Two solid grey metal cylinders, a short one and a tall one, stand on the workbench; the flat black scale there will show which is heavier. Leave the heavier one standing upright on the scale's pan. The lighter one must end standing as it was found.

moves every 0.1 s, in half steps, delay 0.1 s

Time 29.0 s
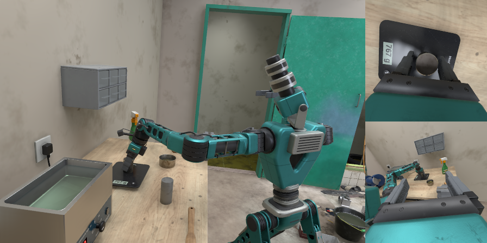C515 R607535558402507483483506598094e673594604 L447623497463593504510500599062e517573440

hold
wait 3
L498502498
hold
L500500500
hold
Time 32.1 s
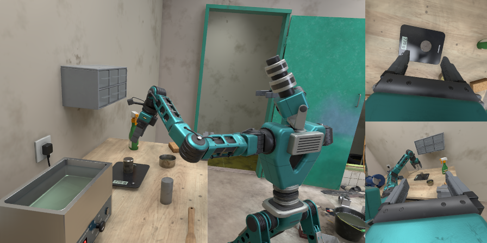C515 R607535558402507483483506598094e673594604 L457588495463593504510500599080e516573442

hold
hold
hold
hold
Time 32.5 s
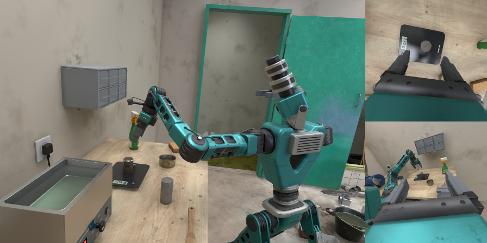C515 R607535558402507483483506598094e673594604 L457588495463593504510500599080e516573442

done
